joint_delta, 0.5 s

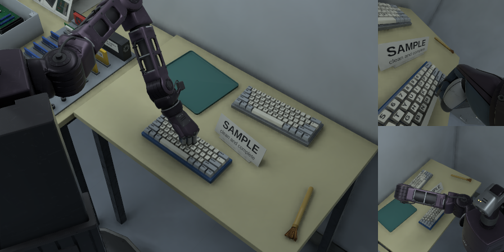R joints 95 39 138 126 -10 -19 -65, 40 -466 86, 1 0 -100, -88 -47 -1, 0, tips 19 39 69, 14 43 106, 5 36 63, -9 33 57, -19 32 52. Torso joints 743. Base. Camera -845 -168 1260, 61 -21 -76, -35 -94 -2

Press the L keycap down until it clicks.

R244357569548643181424500t499499499i501498499m500500500r500500499l500501498 B500500500
